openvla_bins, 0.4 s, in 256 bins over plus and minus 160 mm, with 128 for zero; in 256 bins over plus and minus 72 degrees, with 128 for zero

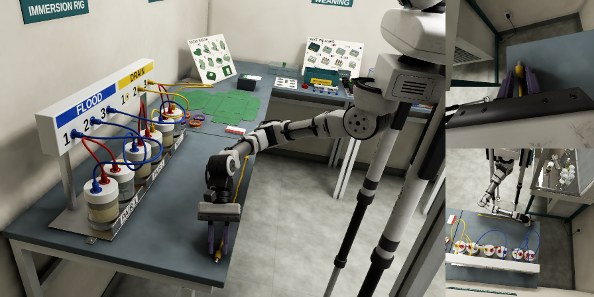R -13 267 861, -4 97 -23, -100 -2 8, 25. Camera 668, 8 -87 -48

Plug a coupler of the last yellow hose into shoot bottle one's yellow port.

128 128 128 128 128 128 0
